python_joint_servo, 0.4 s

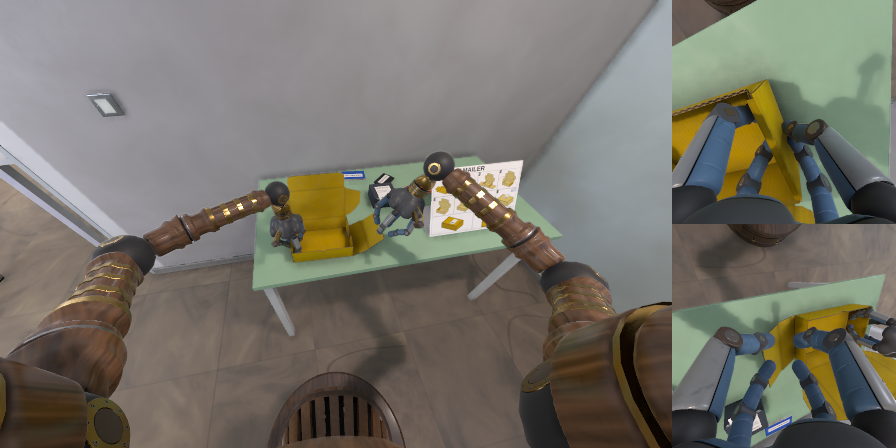R joints 60 60 -79 108 81 -92 -2, 644 -221 182, 0 40 -92, 71 65 28, 44, tips 0 -32 179, 31 0 179, 0 32 179, -32 0 179. L joints 39 67 -96 91 68 -84 -5, 695 149 35, -1 -3 -100, -52 85 -2, 7, tips 0 7 178, 36 -2 178, 1 -20 179, -20 0 178. Torso joints 375. Base. Camera 115 -5 817, 66 -4 -75, -6 -100 0
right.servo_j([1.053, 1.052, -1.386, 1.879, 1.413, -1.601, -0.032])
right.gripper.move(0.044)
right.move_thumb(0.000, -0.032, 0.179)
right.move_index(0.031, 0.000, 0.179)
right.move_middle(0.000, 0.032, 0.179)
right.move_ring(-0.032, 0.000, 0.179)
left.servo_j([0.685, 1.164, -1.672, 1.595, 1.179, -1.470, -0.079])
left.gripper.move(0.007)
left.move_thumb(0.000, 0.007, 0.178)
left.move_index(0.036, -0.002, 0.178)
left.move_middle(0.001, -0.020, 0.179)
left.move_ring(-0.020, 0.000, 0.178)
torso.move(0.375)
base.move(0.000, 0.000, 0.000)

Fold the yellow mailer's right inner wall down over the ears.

right.servo_j([1.002, 1.049, -1.341, 1.539, 1.518, -1.556, -0.392])
right.move_index(0.032, 0.000, 0.179)
left.servo_j([0.683, 1.159, -1.676, 1.588, 1.175, -1.464, -0.083])
left.gripper.move(0.000)
left.move_thumb(0.000, -0.001, 0.174)
left.move_index(0.035, 0.001, 0.178)
left.move_middle(0.000, -0.013, 0.175)
left.move_ring(-0.020, -0.001, 0.178)
torso.move(0.374)
